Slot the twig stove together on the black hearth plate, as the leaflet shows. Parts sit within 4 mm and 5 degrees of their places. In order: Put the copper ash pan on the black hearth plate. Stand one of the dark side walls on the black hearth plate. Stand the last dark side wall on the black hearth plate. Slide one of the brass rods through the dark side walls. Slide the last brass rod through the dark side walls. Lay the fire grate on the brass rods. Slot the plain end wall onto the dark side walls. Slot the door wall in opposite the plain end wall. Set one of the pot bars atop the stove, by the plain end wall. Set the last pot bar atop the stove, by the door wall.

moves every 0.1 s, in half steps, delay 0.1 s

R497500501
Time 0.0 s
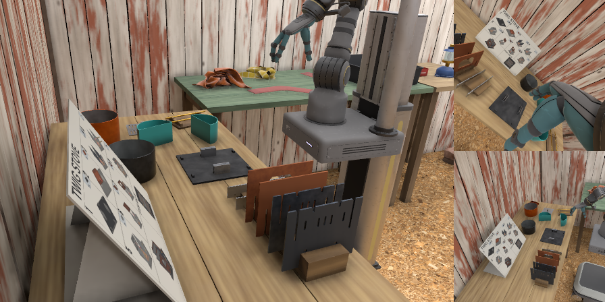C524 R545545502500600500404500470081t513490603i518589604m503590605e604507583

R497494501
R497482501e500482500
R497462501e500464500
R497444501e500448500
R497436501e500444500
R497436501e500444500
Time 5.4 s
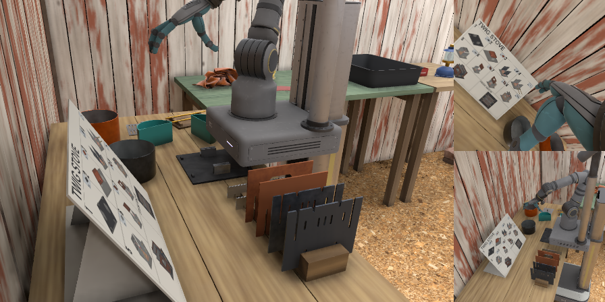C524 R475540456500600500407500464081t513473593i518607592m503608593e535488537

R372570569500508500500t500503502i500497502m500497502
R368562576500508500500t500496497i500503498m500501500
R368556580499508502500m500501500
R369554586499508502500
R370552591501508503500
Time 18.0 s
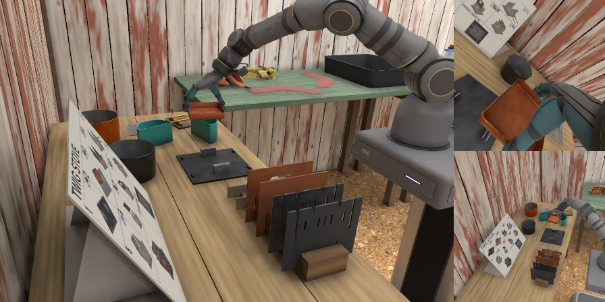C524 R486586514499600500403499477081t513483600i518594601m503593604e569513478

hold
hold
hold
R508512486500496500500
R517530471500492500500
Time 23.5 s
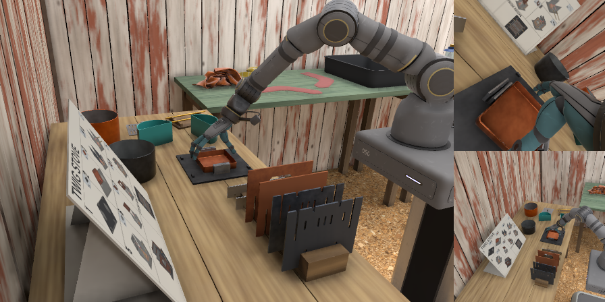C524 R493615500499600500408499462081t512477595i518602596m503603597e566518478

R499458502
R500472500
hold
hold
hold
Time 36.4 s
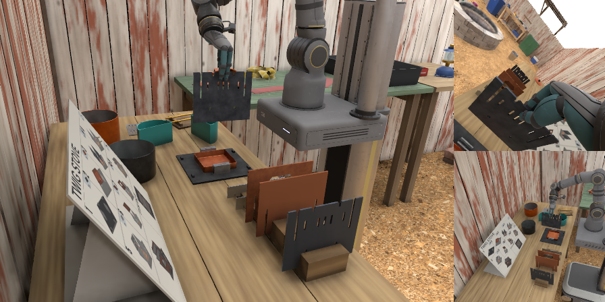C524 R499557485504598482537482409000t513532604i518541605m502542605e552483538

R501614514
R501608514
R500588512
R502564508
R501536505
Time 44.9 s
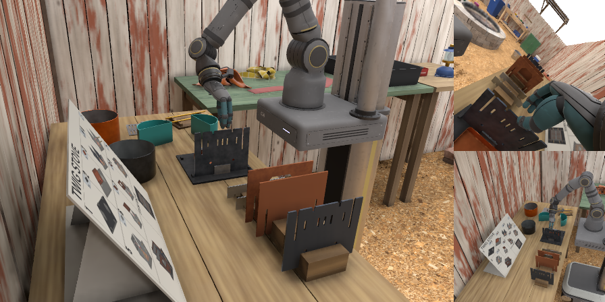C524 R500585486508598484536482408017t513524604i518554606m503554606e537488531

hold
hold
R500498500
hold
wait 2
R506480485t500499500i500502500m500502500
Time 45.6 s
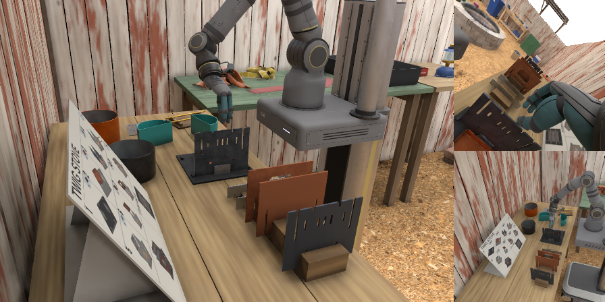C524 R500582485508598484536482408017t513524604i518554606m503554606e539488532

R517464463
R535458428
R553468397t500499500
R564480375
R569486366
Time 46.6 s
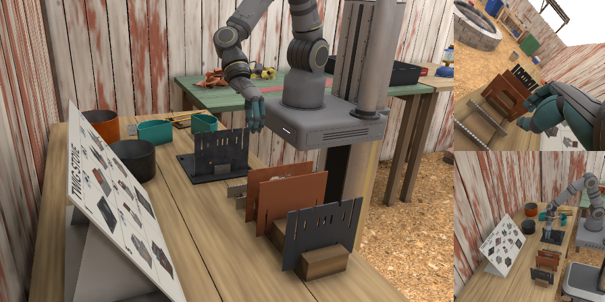C524 R519575448508598485536483408020t512523604i518556606m503556606e545487525

R571500363
R571500363
R571502363499500502500e504540421
R569504362e511546414
R568506364e517554411
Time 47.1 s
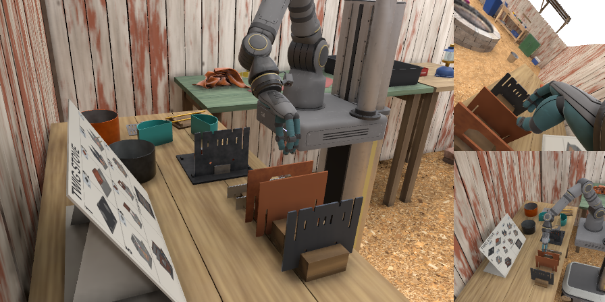C524 R534575420508598485536483409020t512523604i518556606m503556606e543493512

R566512372e520560414
R558520385497500501500e521564420
R542530416
R523536449
R510528476
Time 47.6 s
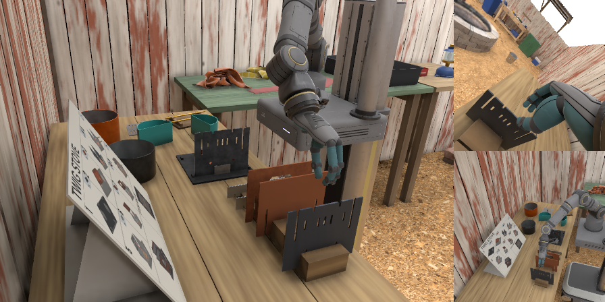C524 R547579394508598484537483409020t512523604i518556606m503556606e547506493

R502516492
hold
hold
hold
R496518502499502502500
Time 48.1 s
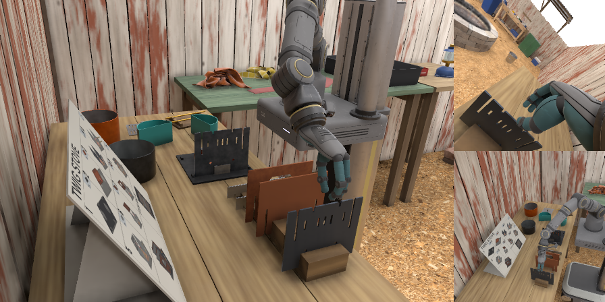C524 R548582392507598484537482409020t512523604i518556606m503556606e547507492

R495534504
R495546504
R496546502
R496540502
R497528501
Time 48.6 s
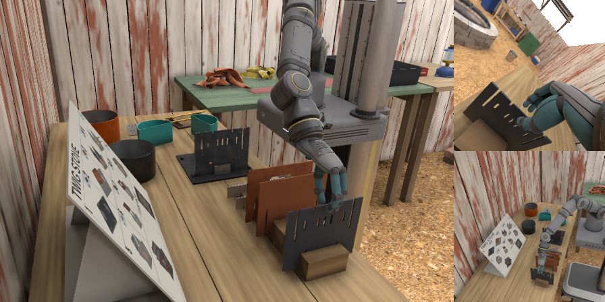C524 R548590392506598483536482408020t512523604i518556606m503556606e545511490

R497518501
R499506502
hold
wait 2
Rt500505500i500494500m500494500
hold
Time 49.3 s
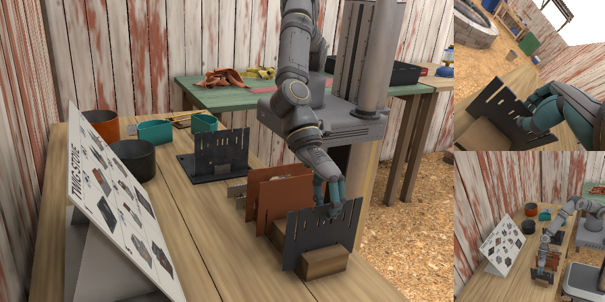C524 R547592392506598483536482408020t512523604i518556606m503556606e544512490

Ri500494500m500494500
Rt500504500i500493499m500494499
Rt500504500i500494500m500494500
Rt500504500i500494500m500494500
Rt500504500i500495500m501495500
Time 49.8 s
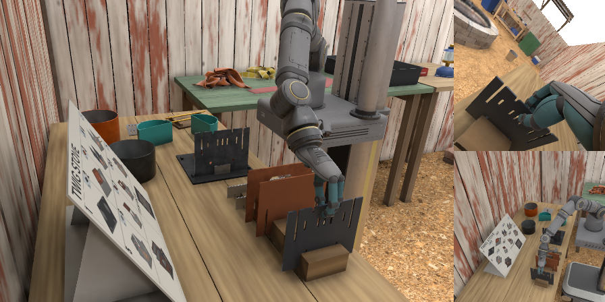C524 R547592392506598483536482408004t513530604i518546606m503546605e544512490

Rt500505500
Rt501507498i500494498m500497499
Rt502519491i499487493m500494496
R499496502t504530483i498479488m501490493
R499490502t505532481i496479488m501489493
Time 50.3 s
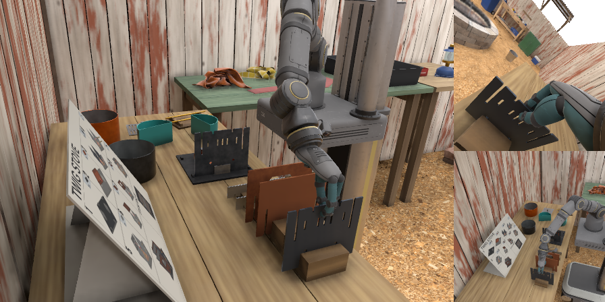C524 R547592392506598483536482408000t513532604i520542605m503543605e544512490

R499474502
R499458502t504531482i497478488m498489494
R499436502t504530483
R499414502500500500500t505530483
R499392502
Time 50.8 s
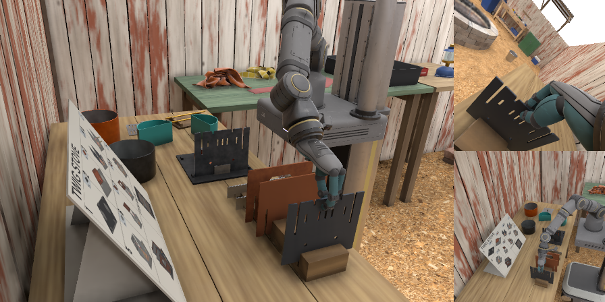C524 R547588392506598483536482408000t512533604i518542605m503543605e545509491

R501374503
R499374502
R498386503
R498410503
R498438503
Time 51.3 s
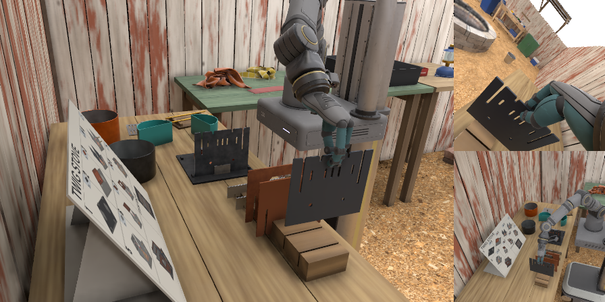C524 R547565392506598483536482408000t512533604i517542605m502543605e550502496

R499460502
hold
hold
hold
R498496503
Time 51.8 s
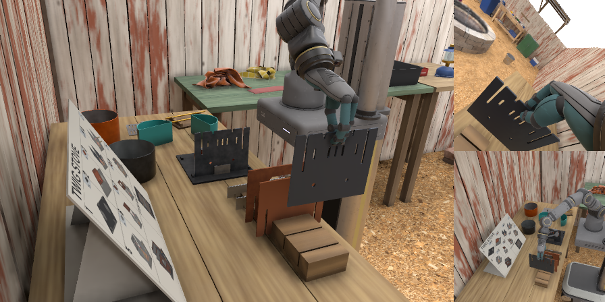C524 R548557392506598484536483408000t512533604i517542605m502543605e551500497

hold
R497494505
R492478518
R483464537
R468460567499500502500e505458551
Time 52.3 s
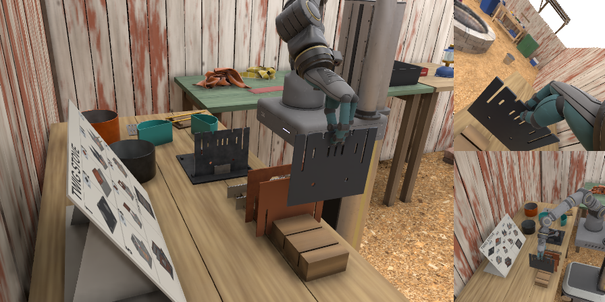C524 R547556393506598484536482408000t512533604i517542605m502543605e551499499

R453466596
R444476616
R441484625
R442490628501500503500
R442494628
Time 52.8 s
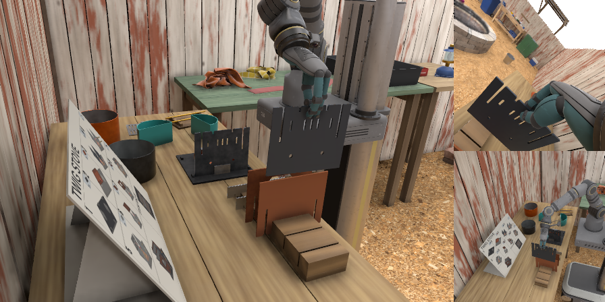C524 R537551413505598483536482409000t512533604i517542605m502543605e552488516

R439494629
R439496629
R439496629499498502500
R439498629
R439498629
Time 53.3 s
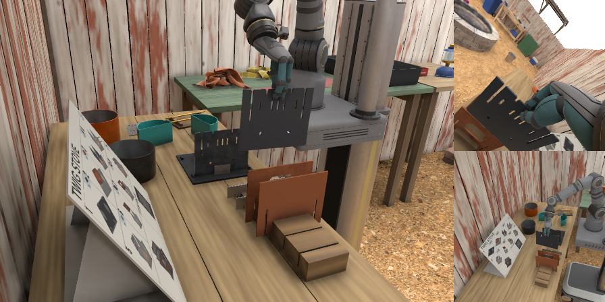C524 R525551438504598482537482409000t512533604i517542605m502543605e555483531

R439500629502500501500
R439502629502500501500
R439504629
R439506629501500503500
R439506629
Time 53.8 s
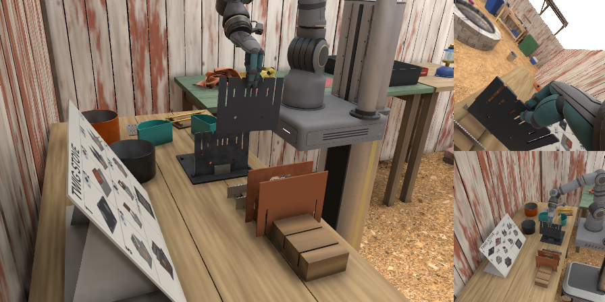C524 R513551464503598482537482409000t512533604i517542605m502543605e558482539

R439508629
R440512627
R438516626501498503500
R439522624
R439532624
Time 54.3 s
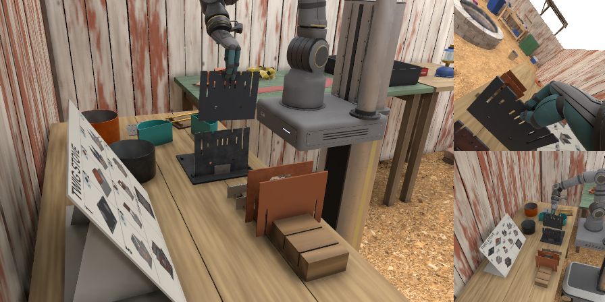C524 R501554489501598481537482409000t512533604i517542605m502543605e556482541

R444544620
R449566607500500500500
R458584589
R471600562e421526465
R483602537
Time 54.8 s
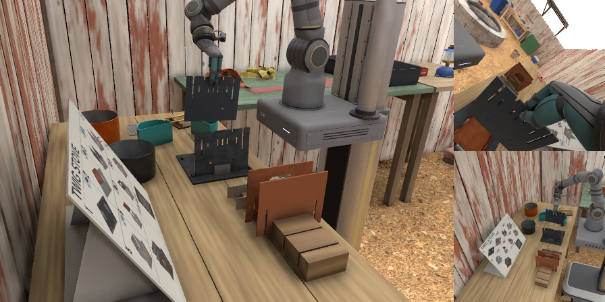C524 R491566511501598481538482409000t512533604i517542605m502543605e543486536

R492588518502500501500
R498566508
R498538503
hold
hold
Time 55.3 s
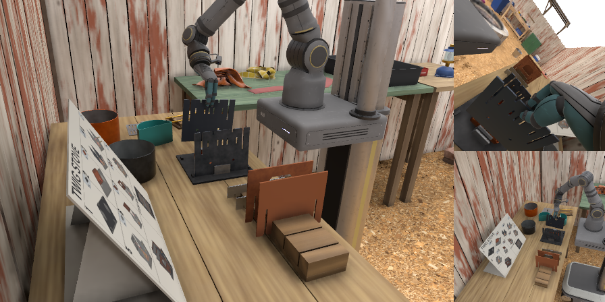C524 R489582514500598481538482409000t512533604i517542605m502543605e534490532

hold
hold
R500498500
R500504500
R500508500
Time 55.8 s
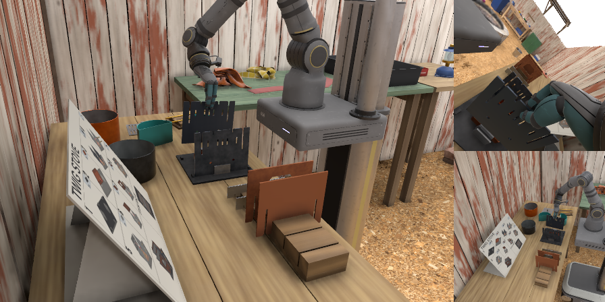C524 R489582514500598481538483409000t512533604i517542605m502543605e534490532

R499510502
R499510502500498500500
R499512502
R500512500
R500512500
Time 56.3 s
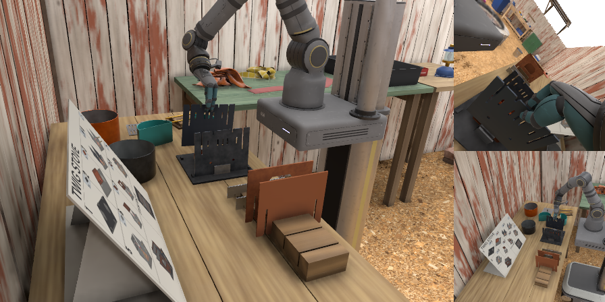C524 R489585514500598481539483409000t512533604i517542605m502543605e532491531

R500512500
R499512502
R499512502
R499512502
R499512502
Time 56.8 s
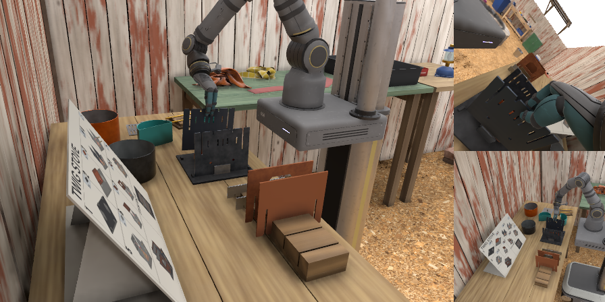C524 R489588514500598481539483409000t512533604i517542605m502543605e530492531

R502512501
R502512501
R502510501
R502508501
R503506502
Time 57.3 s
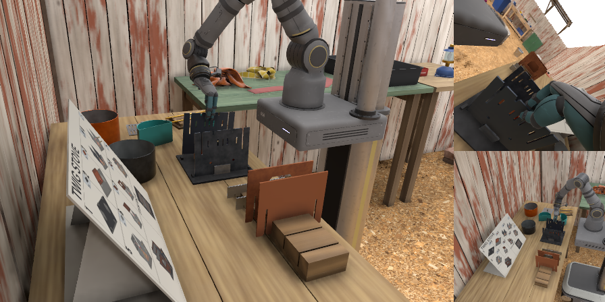C524 R489591514500598482539483409000t512533604i517542605m502543605e528493530

R507504504
R503504502502500497500
R497504501503500490500
R492506498505500487500
R489508496505500487500
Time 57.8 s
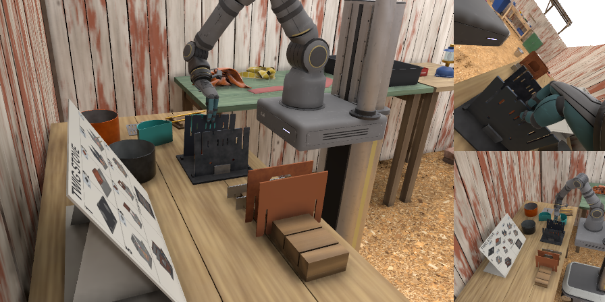C524 R490593514502598482538483409000t512533604i517542605m502543605e527494530

R490508497504500489500
hold
hold
hold
R499496502
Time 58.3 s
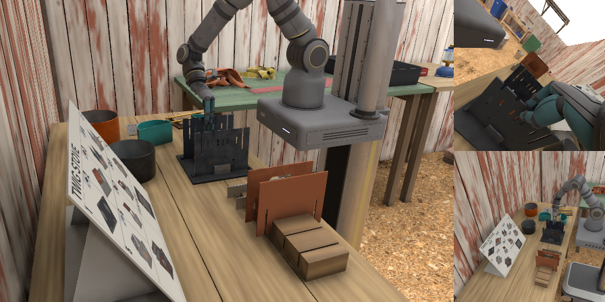C524 R489594514509598485537483409000t512533604i517542605m502543605e524497528

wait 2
R500498500
hold
R500500500t503518492i499487494m501494497
Rt500502500i500499500m500499500
Rt500499500i500501500m500501500
Rt500499500i500501500m500502500
Rt500499499i500504500m500502499
Rt500499499i500504500m500503500
